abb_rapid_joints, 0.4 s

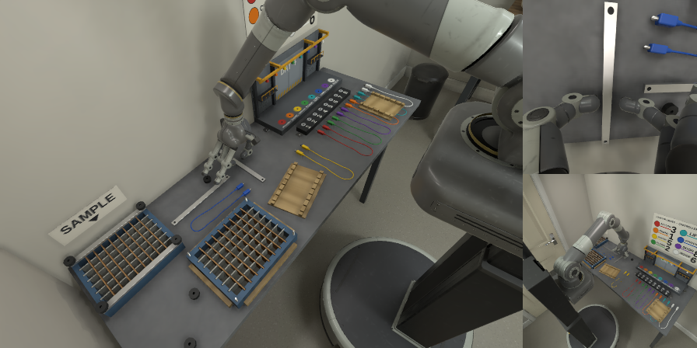R joints -4 66 6 78 -10 41 -90, 687 114 825, 0 10 -99, 9 99 10, 28, tips 0 -27 158, 30 123 159, 0 24 160, -30 125 157. Torso joints 884. Base. Camera 165 565 1556, 43 -47 -77, -79 -61 -7
MoveAbsJ [-3.7,65.8,6.2,78.1,-10.2,41.4,-89.6], vmax, fine, tool0;
g_MoveTo 27.8;
Set_thumb [0.0,-27.0,158.0];
Set_index [30.3,123.0,158.6];
Set_middle [0.0,24.1,160.2];
Set_ring [-30.3,124.5,157.2];
Set_torso [884.3];
Set_base [0.0,0.0,0.0];

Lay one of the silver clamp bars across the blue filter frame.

MoveAbsJ [-3.8,67.9,6.1,77.3,-10.0,39.1,-88.8], vmax, fine, tool0;
Set_thumb [0.0,-27.2,157.6];
Set_index [30.3,124.9,156.7];
Set_middle [0.0,24.4,160.3];
Set_ring [-30.3,124.4,157.2];
